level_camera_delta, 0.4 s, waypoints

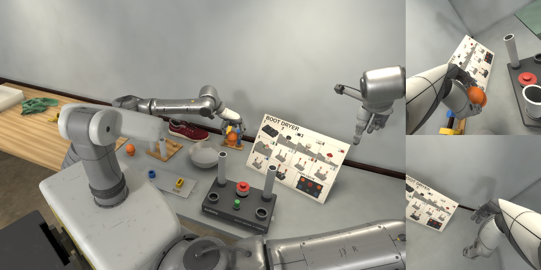R 477 474 629, 0 100 0, 74 0 67, 69, tips 12 8 134, 26 93 135, 7 94 135, -11 43 71. L 126 727 956, 1 100 1, -100 1 -6, 41, tips 14 -24 134, 26 -81 135, 7 -82 135, -11 -47 60. Base. Camera 993, -1 60 80, 100 1 0

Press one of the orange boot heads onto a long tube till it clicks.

R500500500500500500501t500500500i500500500m500500500r500500500 L471445427499500500485t504460484i497522494m499522493r500500500 B500500500
